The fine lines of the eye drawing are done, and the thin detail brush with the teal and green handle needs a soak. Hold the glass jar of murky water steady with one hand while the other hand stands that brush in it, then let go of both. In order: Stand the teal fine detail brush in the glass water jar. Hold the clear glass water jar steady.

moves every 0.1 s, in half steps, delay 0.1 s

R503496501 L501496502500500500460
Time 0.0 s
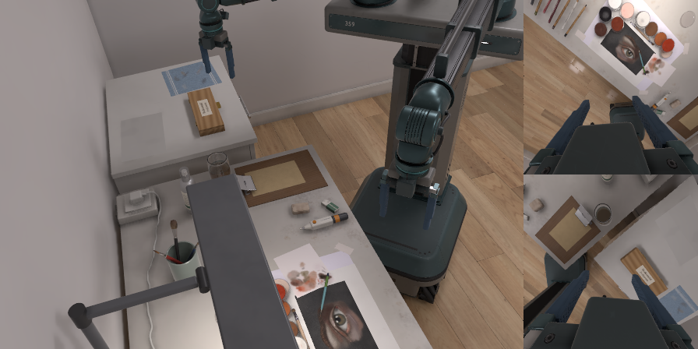C542 R450694588501600500413501549080e474631595 L559694422500600500413500549080e572631443

R501496497497500502500 L493496504497498502460
R499496491491498504500 L482496509491496504460
R501494483481498507500 L467494519480494506500
R499490472473496513500 L450490525472490508460
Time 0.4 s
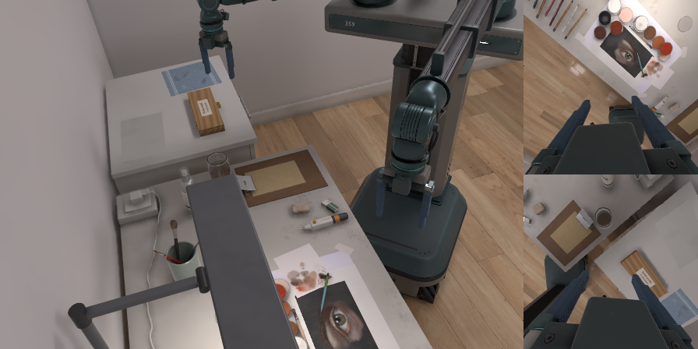C542 R450694586498600493412501548080e476631597 L555694423498600493411501546063e570631449

R497484466468496516500 L439484530467488512460
R498478463466496517500 L436480530465488513468
R498474463466496517500 L434474531465488513500
R498468463466496517500 L434470531465488513500
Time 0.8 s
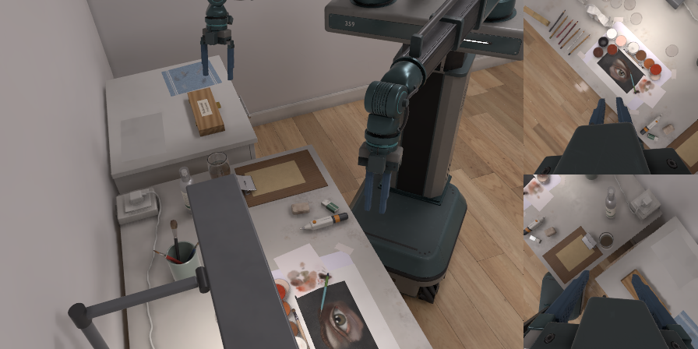C542 R449690578486594469411502545080e482631603 L541690430491594468407504537016e562631469

R498462463466496517500 L434464531465488513500
R498458463466496517500 L434460533467490514500
R499454465468496516500 L436456534467490514500
R500454467470498517500 L443456530468492513500
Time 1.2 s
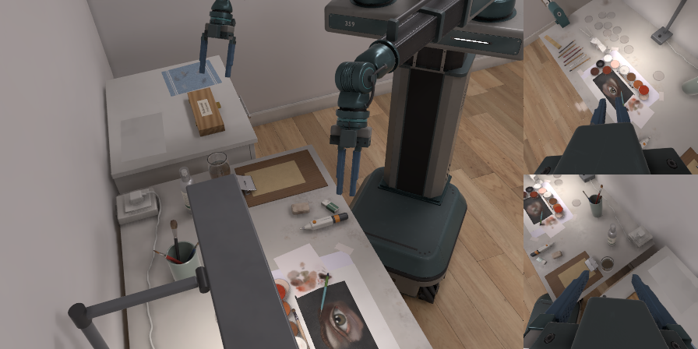C542 R448682570476581447409501542080e487631608 L527683437486582445404503529016e554631488

R501460476477498512500 L456462524476494511500
R502470484484498508500 L472474516484496508500
R502482492491498504500 L487484509492498505500
R502490496497500502500
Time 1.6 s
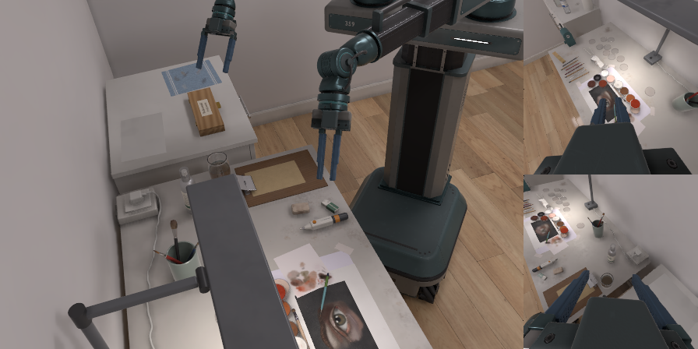C542 R448676566472572437409500541080e490631610 L519677440483574434403500525016e549631497

L503496501
hold
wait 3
R506496501 L506496501
hold
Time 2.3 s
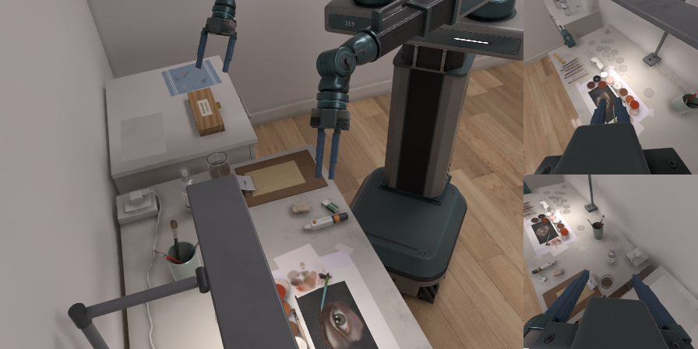C542 R448676566471572436409500541080e490631610 L519677440483573434403500525016e549631498

R506496501
hold
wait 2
R503500501 L503500501
R503508501e498512501 L503508501e500512500
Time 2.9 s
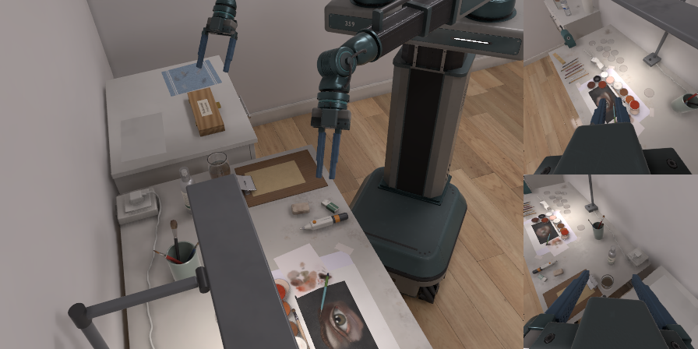C542 R448676566471572436409500541080e491631610 L519677440483573434403500525016e550631497

R503516501e498520501 L503516501e500520500
R503524501e498528501 L503524501e500528500
R501532502e498536501 L503532501e500536500
R501540502e498542501 L503540501e500542500
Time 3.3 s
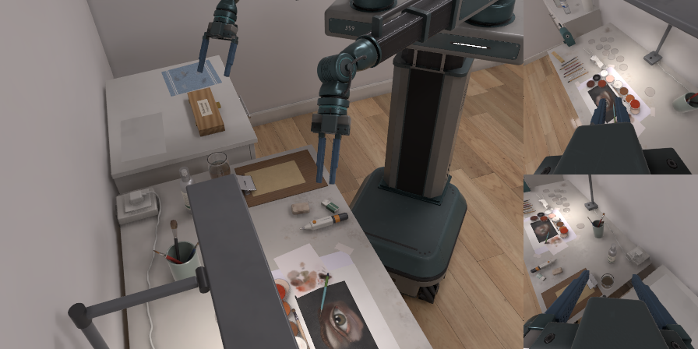C542 R448681566471572437409500541080e491635609 L520682440483573434403500525016e550635497

R503546501e499544498 L503546501e499544498
R503552501e498544497 L503552501e498544497
R503552501e498544497 L503552501e497544495
R503548501e499544498 L503550501e499544498
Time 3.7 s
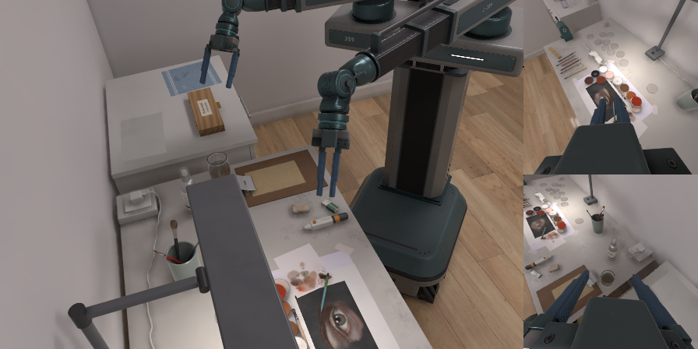C542 R448693566472573438409500541080e490647609 L519693440483574435403500525016e549647497

R503548501e500544500 L504550502e499544498
R503546501e500544500 L504548502e498544501
R503548501e499544498 L503550501e497544499
R504548502e498544501 L501548502e497544499
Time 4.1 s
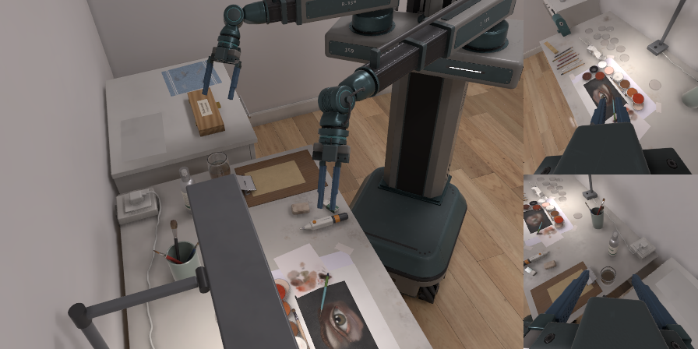C542 R448703566472573438409500541080e490657609 L520704440483575436403500525016e549657497

R501548502e498544501 L501548502e497544499
R501548502e497544499 L503548501e500544500
R503548501e499544498 L503548501e499544498
R503548501e500544500 L503550501e499544498
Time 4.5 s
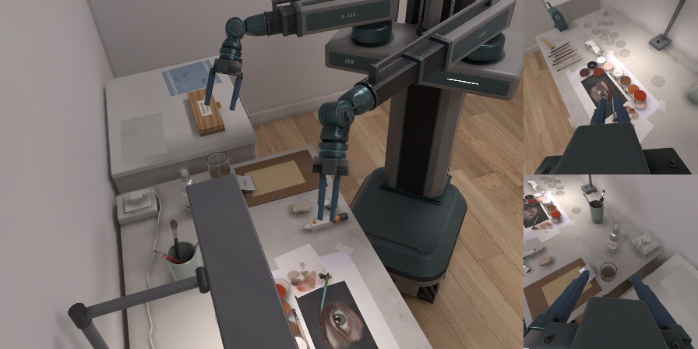C542 R448713566472573438409500541080e490667609 L520714440483575436403500525016e549667497

R503548501e499544498 L501550502e497544499
R503546501e498544501 L503546501e498544501
R503546501e500544500 L503546501e499544503
R501546502e498544501 L503546501e500544500
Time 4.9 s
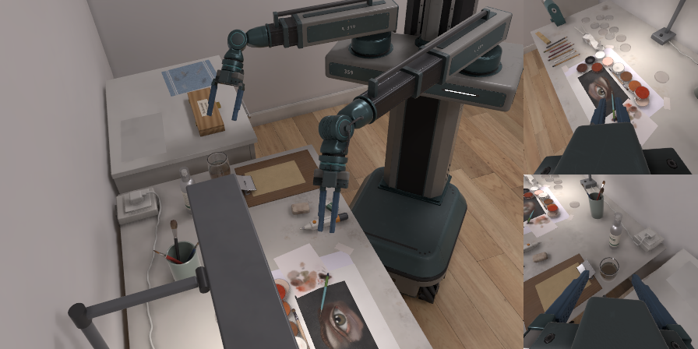C542 R448722566472573437409500541080e490677609 L520724440483574435403500525016e549677497

R501550502e497544499 L501550502e499544498
R503550501e499544498 L503550501e499544498
R503546501e500544500 L503548501e500544500
R503548501e500544500 L503548501e500544500
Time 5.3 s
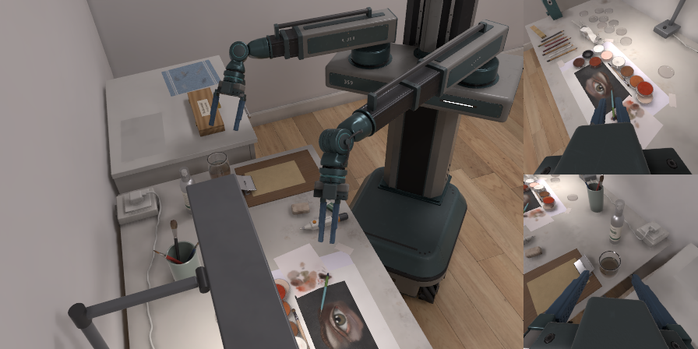C542 R448733566472573438409500541080e490687609 L520734440483575436403500525016e549687497

R501548502e497544499 L501548502e497544499
R503548501e498544501 L501548502e498544501
R503548501e500544500 L503548501e499544498
R503548501e500544500 L503548501e500544500
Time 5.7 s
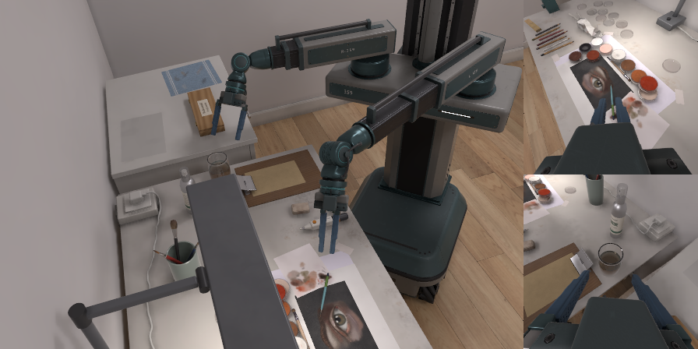C542 R448743566472573438409500541080e490697609 L520744440483575435403500525016e549697497

R501546502e498544501 L503548501e500544500
R501546502e498544501 L501546502e498544501
R503542501e501544502 L503542501e499544503
R503536501e502544503 L503536501e500544504
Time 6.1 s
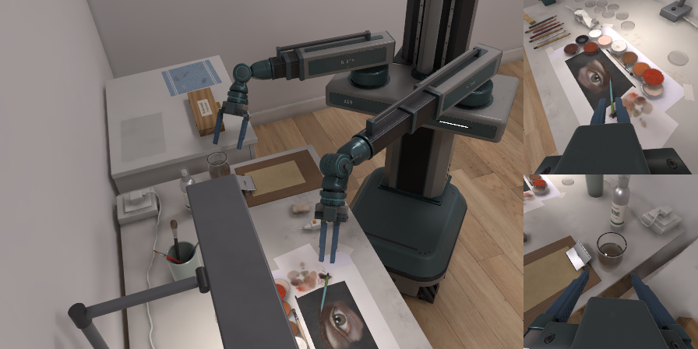C542 R448751566472573437409500541080e490704609 L520752441483574435403500525016e549704497

R503526501e500534504 L503528501e500534504
R501516502e499522503 L501516502e499522503
R501506502e498510501 L501506502e498510501
Re500504500 Le498504501
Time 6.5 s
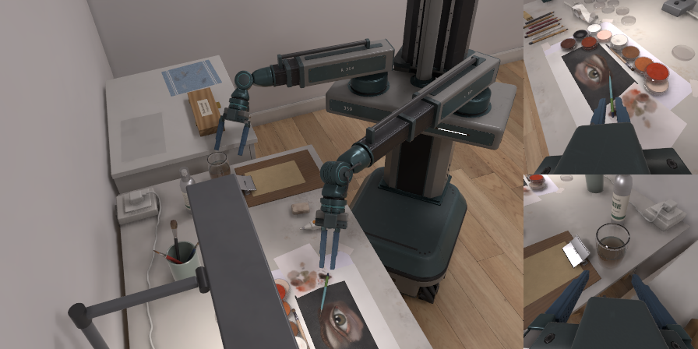C542 R448757566471572436409500541080e491712610 L520758441483573434403500525016e550712498

L502498499
hold
hold
hold
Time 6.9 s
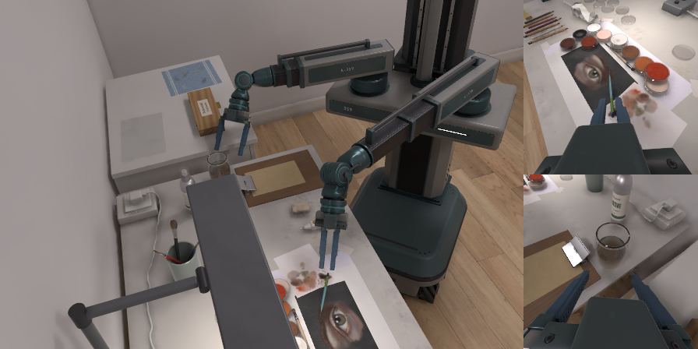C542 R448757566471572436409500541080e491712610 L520758440483573434403500525016e550712497

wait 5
R497498488 L503506501504500500500
R493498474 L502518499512500497500
R487498461 L501528497520500494500
R483496451 L499534498526500493500
R481496445 L500534500529500493500
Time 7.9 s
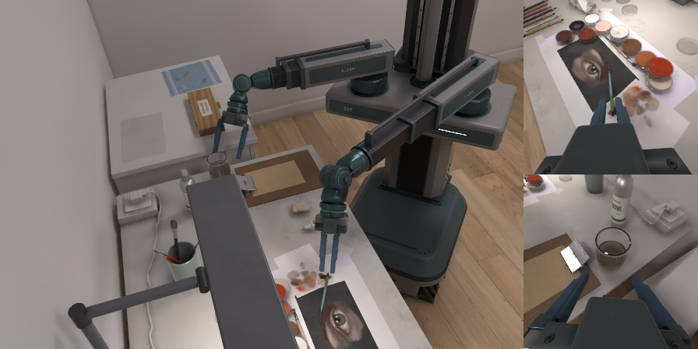C542 R446757560471572437409500541080e487712603 L520763440485581443403500525016e547712491

R481496448 L502530499529500493500
R483496456 L503524501526500495500
R486494464 L501518502521500496500
R492494477 L501510502514500496500
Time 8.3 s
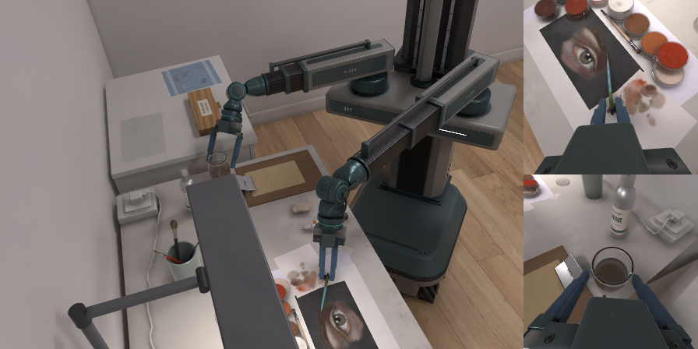C542 R442757550471572437409500541080e484712596 L519769440489590458403500525016e545712483

R496496486 L503504501508500497500
hold
R502496499
hold
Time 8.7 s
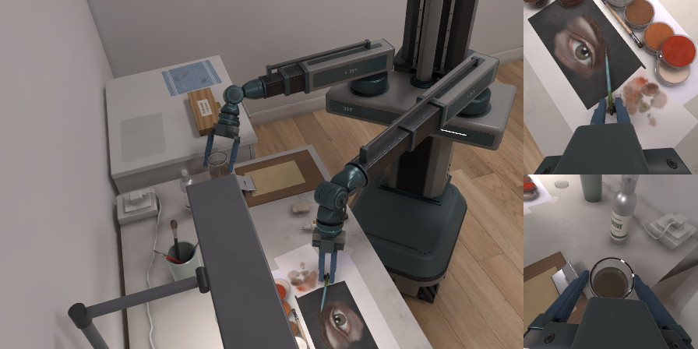C542 R440757546471572437409500541080e482712593 L519771440491593465403500525016e543712479

R503496501500498500460 L503498501500500500492
R501496502500498500460 L503498501500500500492
R501496502500500500460 L503498501500500500492
L503498501500498500494
R503496501500500500460
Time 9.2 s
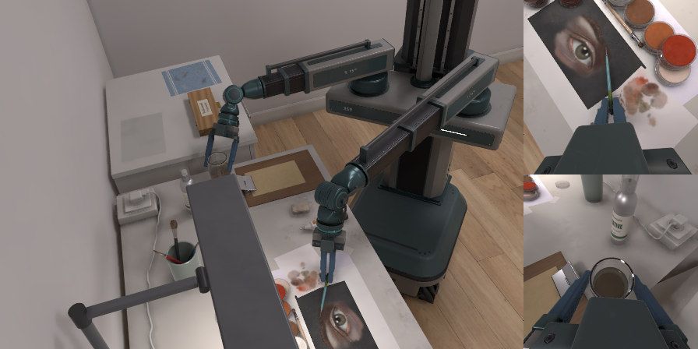C542 R440757546472572436409500541071e482712593 L519771440491593465403500525007e543712479

R503496501500500500490 L500498500500500500500
R503496501500500500490
R503496501500500500490
hold
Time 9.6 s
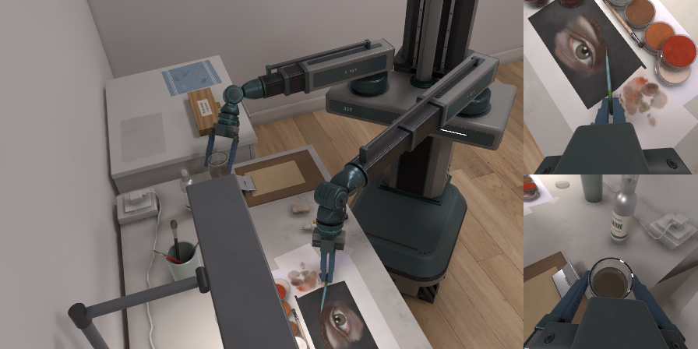C542 R440757546472572436409500541071e482712593 L519771440491593465403500525006e543712479

hold
hold
hold
hold
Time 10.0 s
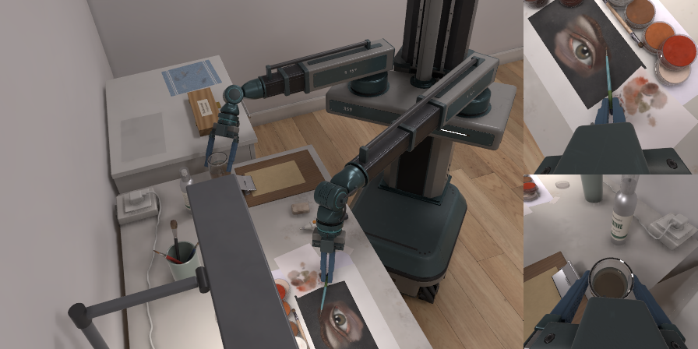C542 R440757546472572436409500541071e482712593 L519771440491593465403500525006e543712479

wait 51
L500492500496500505500
L498486501490498511500
L493480507487496520500
L486476511488496529500
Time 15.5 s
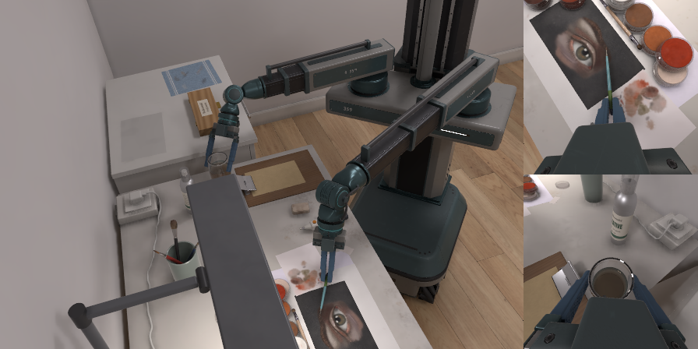C542 R440757546472572436409500541071e482712593 L519769440487591461403496524006e546712483

L484472515492494536500
L484470515496494538500
L483468518499494539500
L484468520501492538500
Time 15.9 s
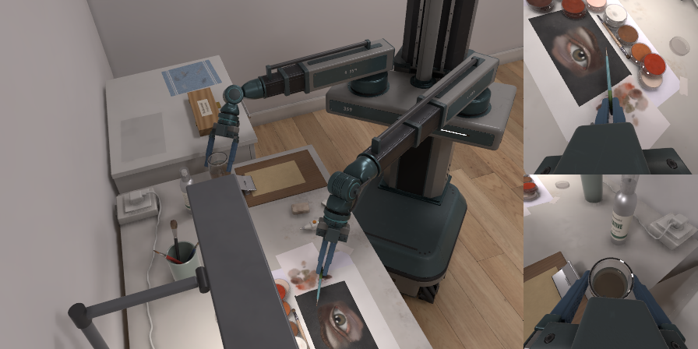C542 R440757546472572436409500541071e482712593 L515764443466583456406472520006e556712489

L484468523505492537500
L482466524508492538500
L480466525509494537500
L479466530513494535500
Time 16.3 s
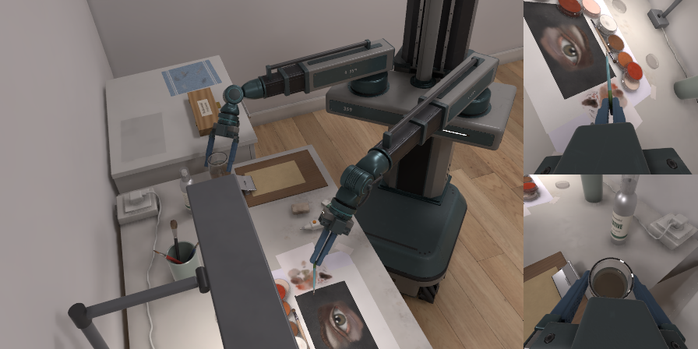C542 R440757546472572436409500541071e482712593 L511758448447573456416447513006e563712493

L473470536517496534500
L469472544522500531500
L462476551526504529500
L456476557528506525500
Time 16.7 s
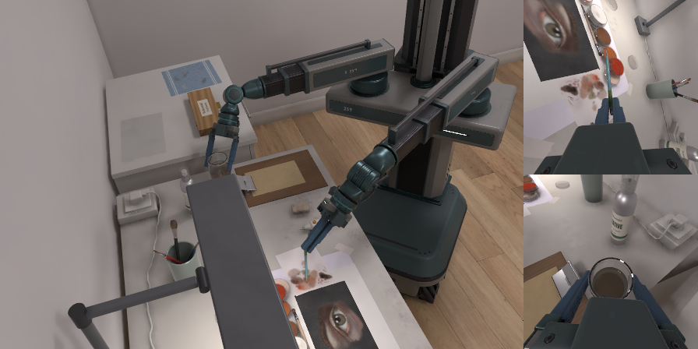C542 R440757546472572436409500541071e482712593 L505752456431564465431427502006e565712496

L452478562529508522500
L450480566530512521500
L448480567532514517500
L449478569532516517500
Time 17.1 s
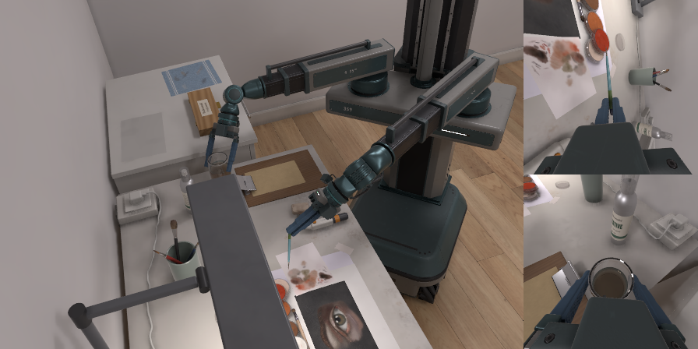C542 R440757546472572436409500541071e482712593 L494749470420558484443418489006e561712497

L452476569533516514500
L454474568533514514500
L454472565534514512500
L457470563534514512500
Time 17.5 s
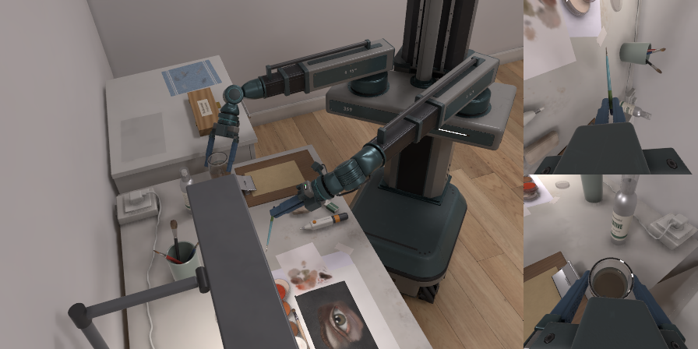C542 R440757546472572436409500541071e482712593 L484745482415552503449417476006e557712497

L461470558534512509500
L465468556536512508500
L466466555538512507500
L467466552538510504500
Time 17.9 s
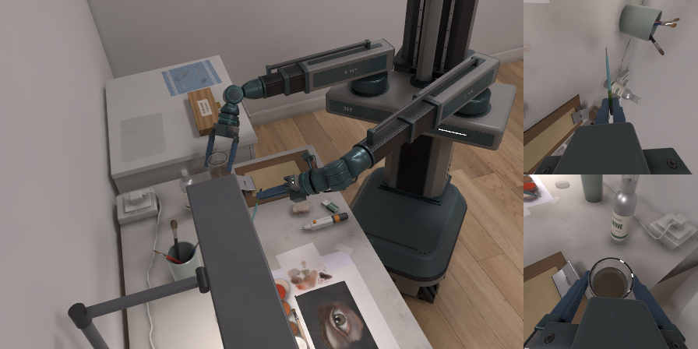C542 R440757546472572436409500541071e482712593 L475738497413542526451424458006e547712496

L467466552537510502500
L469464551536512501500
L468464549536512501500
L469462548536512501500
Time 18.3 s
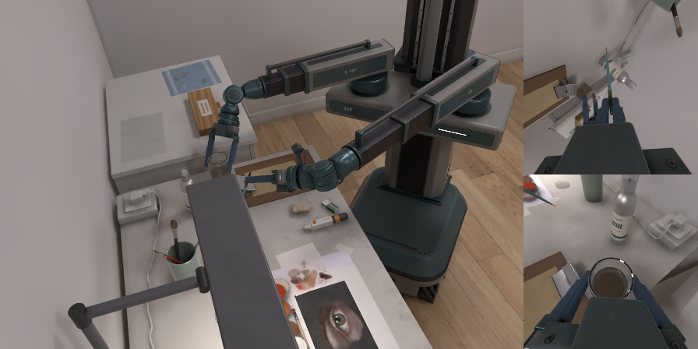C542 R440757546472572436409500541071e482712593 L468733507415532541448436444006e541712496

L469460548536512501500
L469458548535514499500
L469458548535514499500
L469458548536516496500
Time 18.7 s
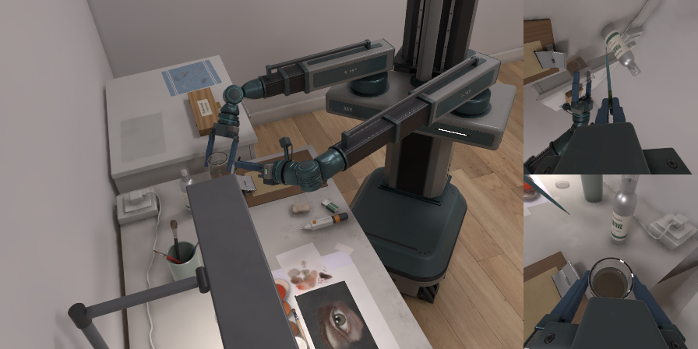C542 R440757546472572436409500541071e482712593 L460724518421519558441455433006e529712496

L470460550534518494500
L470462550533518493500
L470470553530518488500
L470478553528518484500
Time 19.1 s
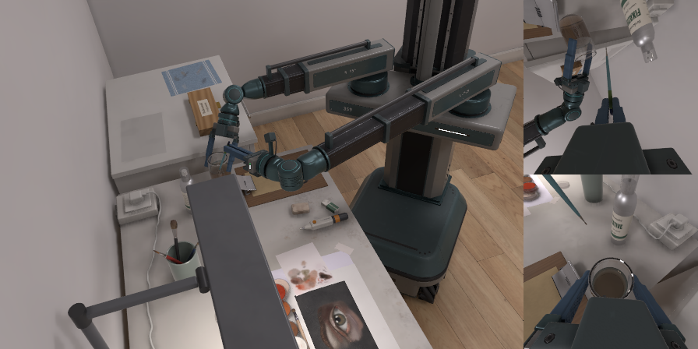C542 R440757546472572436409500541071e482712593 L454718527428508569432473432006e520712498

L472488552521518481500
L475498547516516480500
L484504534509512485500
L492504522505508490500
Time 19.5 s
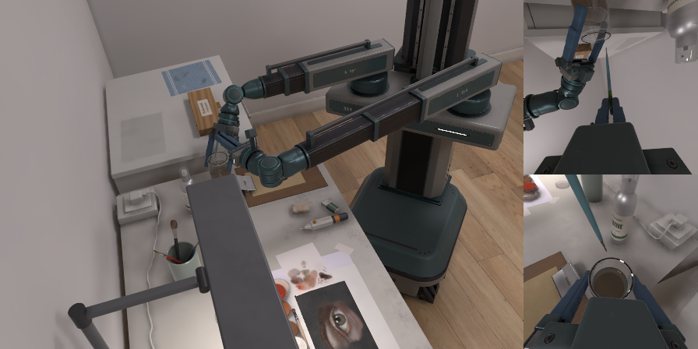C542 R440757546472572436409500541071e482712593 L447716539440505580420496440006e506712502

L498500508
hold
L503498501500500500500
hold
L501498502
L500506507496500498500
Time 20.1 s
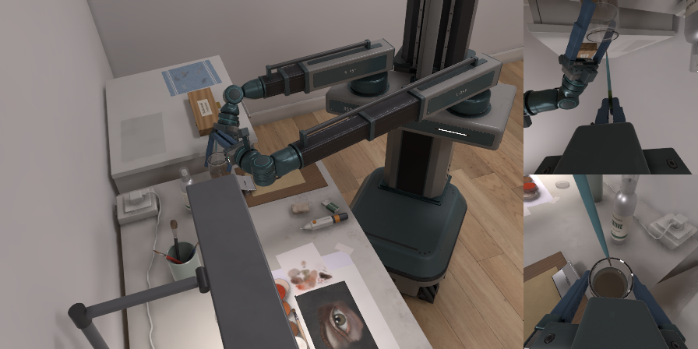C542 R440757546472572436409500541071e482712593 L446717541442507581419500442006e505712502

L499516513492498495500
L495528522489498490500
L491536527485500488500
L489542526482500488500
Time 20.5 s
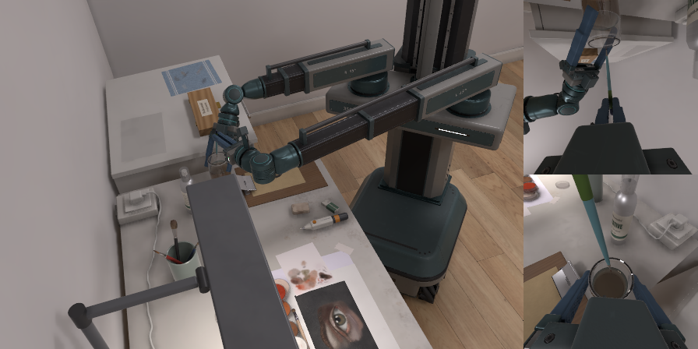C542 R440757546472572436409500541071e482712593 L445721544442514580419500441006e503712506

L488546522481500486500
L489546519481500486500
L490546518480500487500
L493544514480500487500
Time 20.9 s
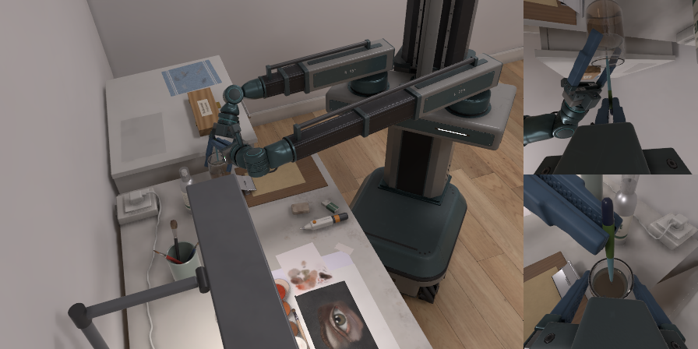C542 R440757546472572436409500541071e482712593 L442732549444531577419500441006e499712512

L493542514482500488500
L495534510485500488500
L497526507487500491500
L500516504491500494500
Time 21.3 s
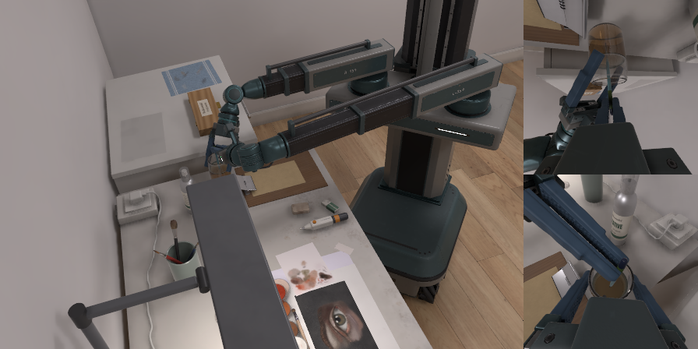C542 R440757546472572436409500541071e482712593 L440740551448544573419500441006e496712516

L500510504495500496500
hold
hold
hold
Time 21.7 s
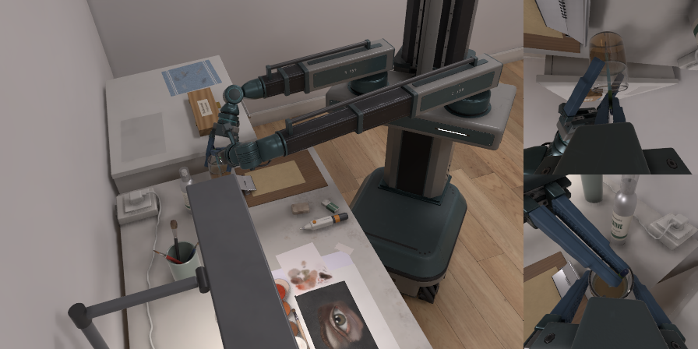C542 R440757546472572436409500541071e482712593 L440743552449548571419500441006e495712517

L503496501500500500524
hold
hold
hold
hold
